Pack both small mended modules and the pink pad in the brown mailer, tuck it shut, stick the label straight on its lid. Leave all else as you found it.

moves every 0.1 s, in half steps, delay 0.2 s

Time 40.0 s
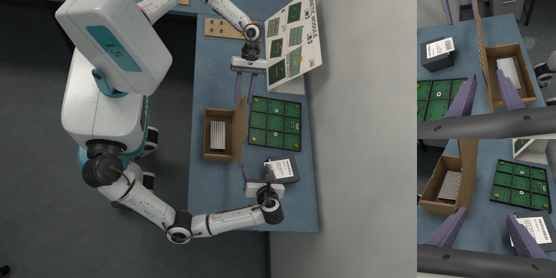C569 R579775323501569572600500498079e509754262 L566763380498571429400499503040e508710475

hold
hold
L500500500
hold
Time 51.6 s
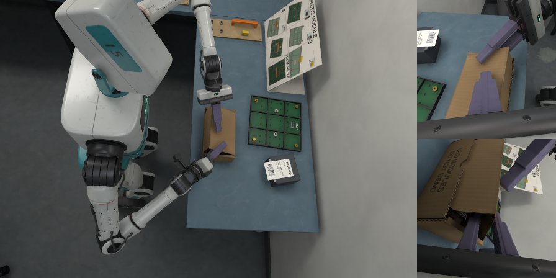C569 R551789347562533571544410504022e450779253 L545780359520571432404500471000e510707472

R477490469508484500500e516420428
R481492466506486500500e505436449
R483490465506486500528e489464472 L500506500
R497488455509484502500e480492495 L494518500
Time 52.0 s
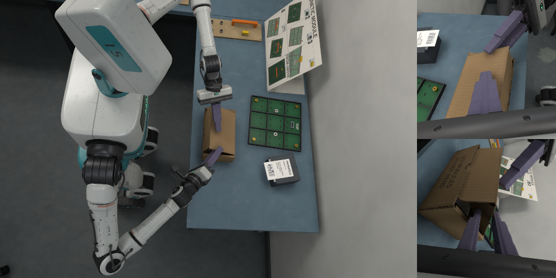C569 R546787340554529579543410504022e453764237 L545780359520571432404500471000e510707472

R518486450509484502500 L485534500
R553490465506486500500 L481544499
R583500484504490499500 L481544497
R597506491502490501500 L482536496
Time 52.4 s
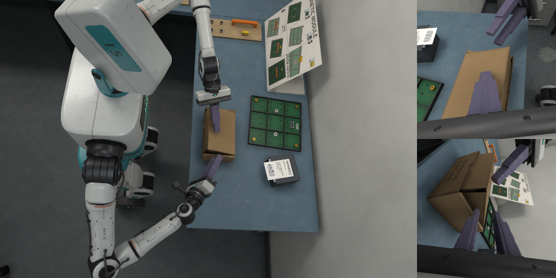C569 R546785330545526586543410504039e451760235 L543784359520571432404500471000e510709472

R597508491503490503500 L487528497
R595504485501488502500 L491524498
R596500481501488502500 L494520500
R596502481501490504500 L496512499
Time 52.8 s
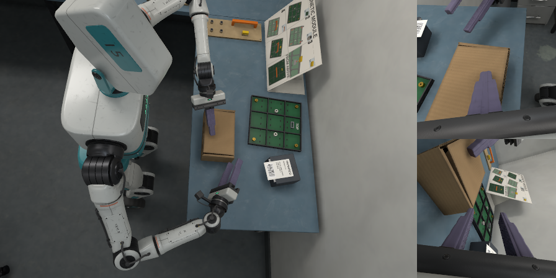C569 R565785328537523590544410505050e469768244 L540792358520571432404500471000e511716472

R589510485501494504500
R570518490
R546522494498500501500
R524516496
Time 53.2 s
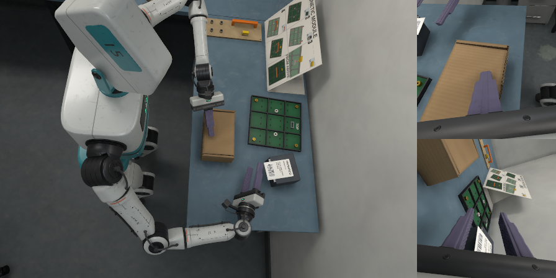C569 R586785324528522593545411507050e491767256 L539794358521570432404500471000e510718472

hold
hold
hold
hold
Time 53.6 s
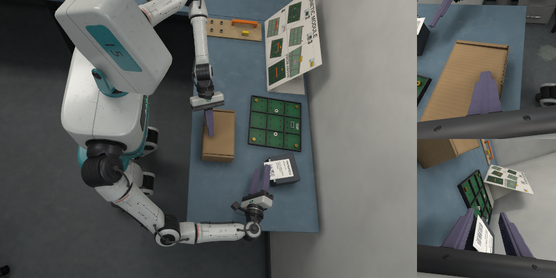C569 R592788324528522593545411508050e498765260 L539794358521570432404500471000e510718472

R510506499
R519510501
R524512504
R525512502
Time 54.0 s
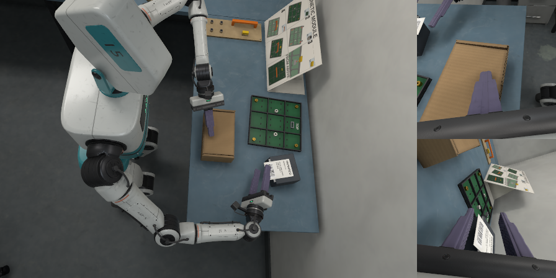C569 R592789323528523593545411508050e499765261 L539794358521570432404500471000e510718472

R523512500
R521510501500500500460
R515508500500500500460
R506504500498500501460
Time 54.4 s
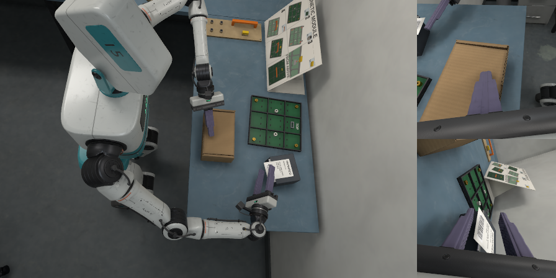C569 R598791324528522593545411508050e505762266 L539794358521570432404500471000e510718472

R502502499498500501460
R502500499500500500477
hold
hold
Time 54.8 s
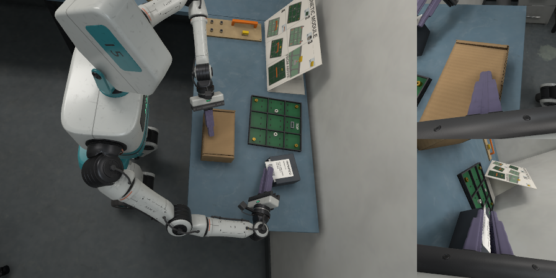C569 R599792324528523593545411508010e508760268 L539794358521570432404500471000e510718472

hold
hold
hold
hold
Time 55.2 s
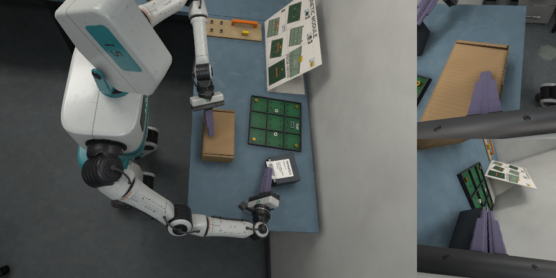C569 R599792324528523593545411508000e508760269 L539794358521570432404500471000e510718472

R500478500e500502500 L498488501e503480497
R498456501e488500476 L501470504502502501500
R496440501 L519456518501506498500
R493432504 L534458535499508498500
R478434518500502500500 L550466547499508498500e470480528
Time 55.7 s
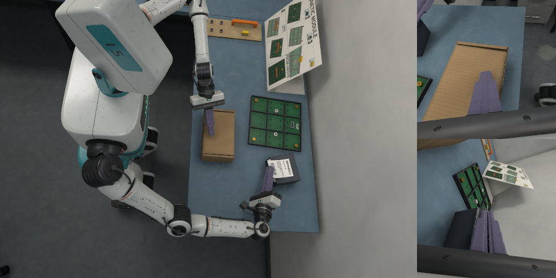C569 R600787324528523593545411508000e507760267 L539791359520571432404500472000e510714472

R455450533500506500500 L555474554501510498500e466520536
R434474546502508499500 L554476556499512498500e474528526
R418492557502508499500 L551474553499512498500e478522520
R411500563502508499500 L543480545499512498500e485516514
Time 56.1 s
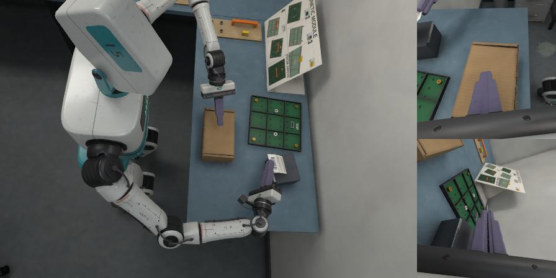C569 R594774328530524592545411508000e499761257 L549783368517571431403502478000e505710477

R410502565502508499500 L531486533499508498500
R411500565502508499500 L519492518499504498500
R411502563500508500500
R411500563500508500500
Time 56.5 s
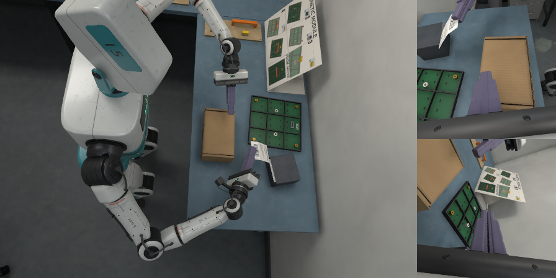C569 R576774341537523590546411504000e483766249 L558778378512570430401503486000e502713480

R411500563502508499500
R413502562502508499500e467520500
R416502559500506500500e457548526
R437506545500506500500e456550536
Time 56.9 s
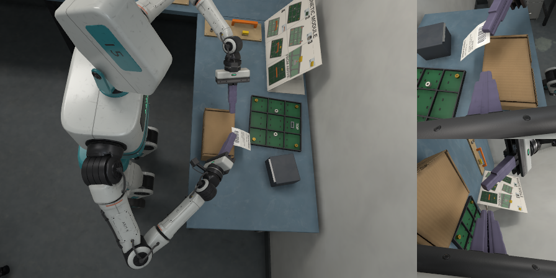C569 R556774355543523587545411501000e474765243 L559778379512570430401503486000e501714480

R462512529e463536531
R481512515e479518516
R495506503500500500500e495504503
Re501500498
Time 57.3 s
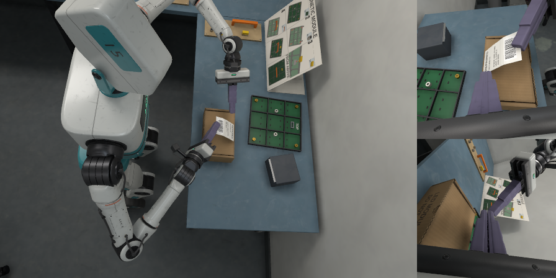C569 R542775365547523585545411499000e465775249 L559778379512570430401503486000e501714480

hold
L499500498
R497516497 L500504485
R492534492 L499512471
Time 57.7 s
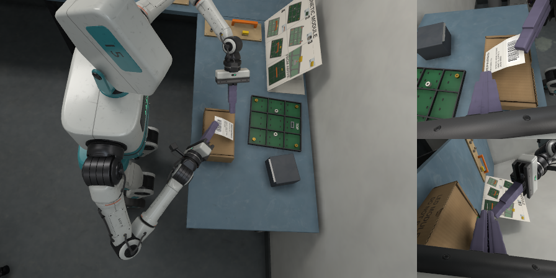C569 R541776365547523585545411499000e464776250 L559778379512570430401503486000e501714480

R488544493 L499518457502500499500
R482548496500502500500 L498522447
R484542500 L497524443e538494463
R486534502 L496526447e534494464
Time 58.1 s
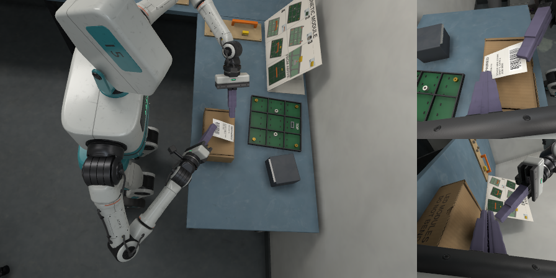C569 R540782364547523585545411499000e462774248 L559781373512570430401503486000e505714477

R492520500e498494494 L498528459
Re503492495 L499534473
L501534487
L499532498
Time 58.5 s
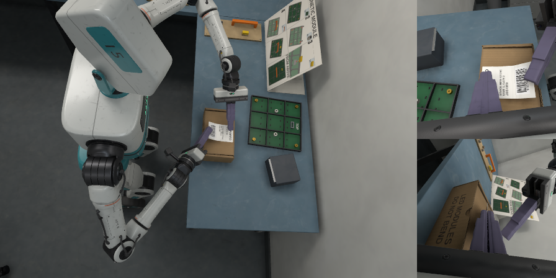C569 R537790364548522585545411498000e458775247 L558786362512571430401503486000e513713469

L500524500
L500518500
L498514501
R500502500
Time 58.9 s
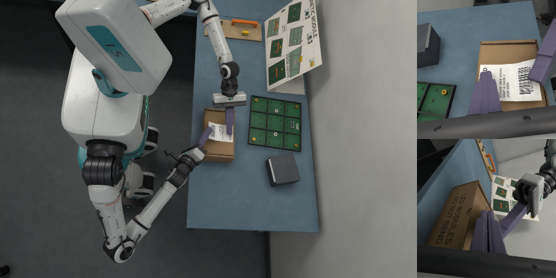C569 R537790364548523585545411498000e459774247 L558793360512570430401504486000e515716467

hold
hold
R500500500500500500514
hold
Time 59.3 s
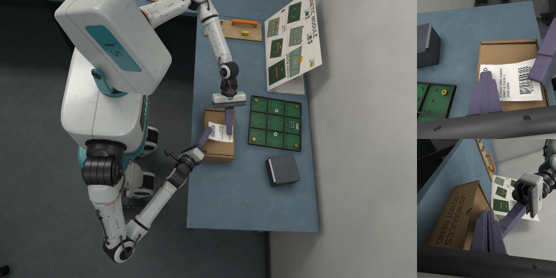C569 R537790364548523585545411498000e459774247 L558793360513570430401504486000e514717467

hold
hold
hold
hold
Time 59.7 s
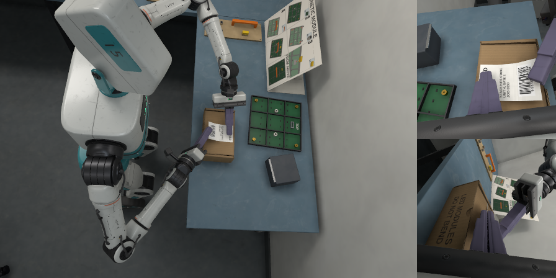C569 R537790364548523585545411498000e459774247 L558793360513570430401504486000e514717467

R499500498
R488492495
R472482489
R463474479
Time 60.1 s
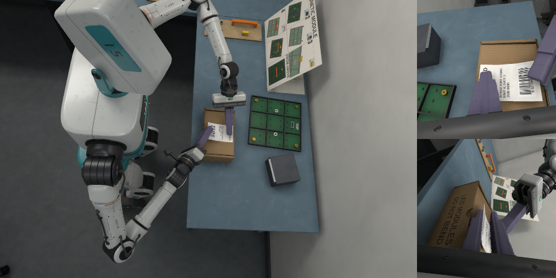C569 R536790364548523585545411498014e458774247 L558793360513570430401504486000e514717467

R464468466501500502536 L500512500
R478464442 L498502501
R492466422500498500500 L496490501
R502476435 L492486500
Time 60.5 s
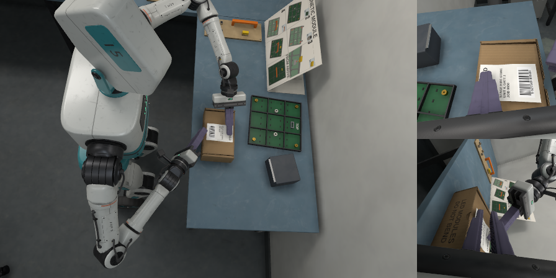C569 R529784359548523585545411498014e452770242 L558793360513570430401504486000e514717467

R508488459 L490490501500502500500
R508492477 L488496501
R510496475e540428479 L487498499500502500500
R509496473e537430484 L485498500
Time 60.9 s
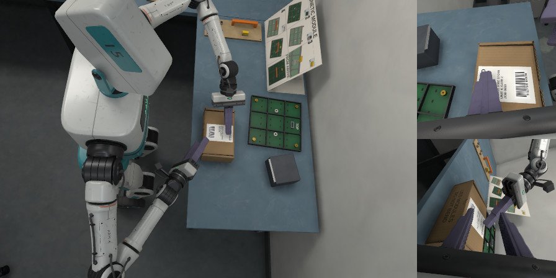C569 R529779346547523585546411499050e456747227 L557791360512570430401504487000e514715468

R511496470e519444487 L486498502500502500500
R508496475e506462490 L488498501500504500500
R507496473e498470494 L485500500
R512494466e494466493 L480506501500504500500
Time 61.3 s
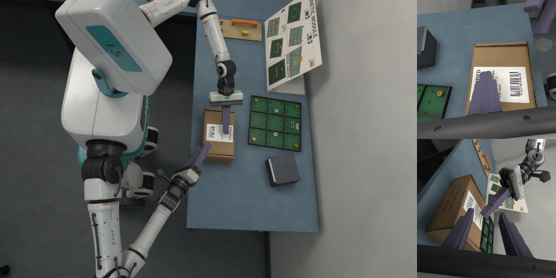C569 R531778340548523585545411498050e462733224 L554790360511570430401504488000e513714469

R513494462e490468494 L476512502500504500500
R508496475e495476495 L482520501
R502498491e498494501 L492522500
Re498502501 L500516500
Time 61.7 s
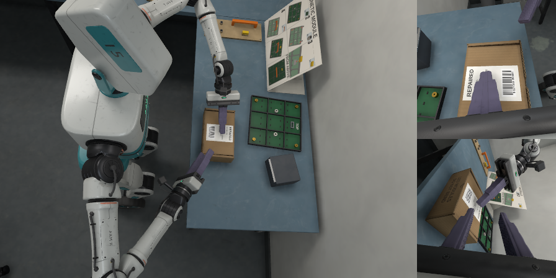C569 R533776333548523585545411499050e461726222 L550792361509571430400504491000e512715470

R500502500
hold
L500512500
L498500501
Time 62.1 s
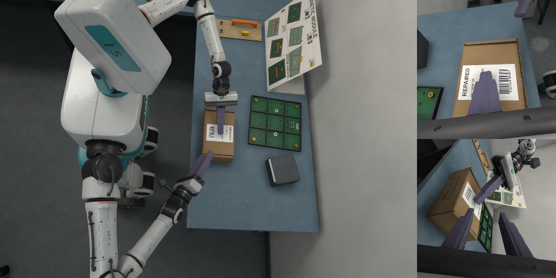C569 R533776332548523585545411499050e461725222 L549793360509570429400504491000e512716470

L492488500502502501500
L475484500502504499500
L459488502500506500500
L459502502500506500500
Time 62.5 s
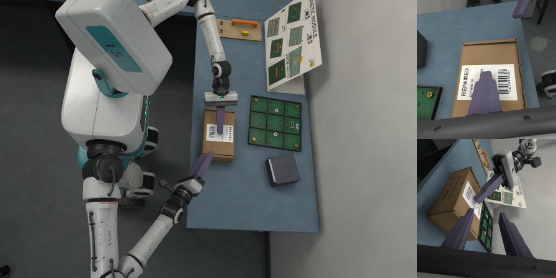C569 R534776332547523585546411499050e461725222 L548792360508570429400503492000e512715470

L468512502500506500500
L482520501
L494522500
L499514498
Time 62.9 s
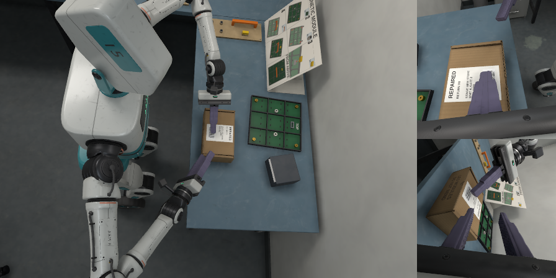C569 R534776332547523585545411499050e461725222 L540792361506571429400504496000e510714472

hold
hold
hold
hold
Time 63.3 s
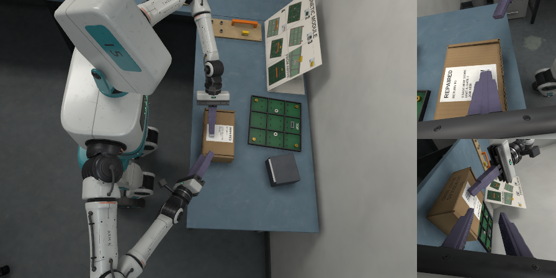C569 R533776332548523585545411499050e461725222 L539793361506570429400504496000e510715472

R500500485500500500510 L498494501
R501500471 L499474504502500501540
R499500465 L502452514502500499540
R498500468 L504446532500500500540
R499500480 L507452558500502500540
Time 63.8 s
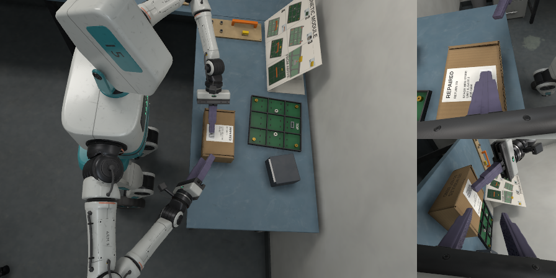C569 R533776328548523585545411499060e459724222 L539790361505571429400504496000e509714473

L509458580500502500540
L508462593500500500524
L509464597e427498544
L510464594
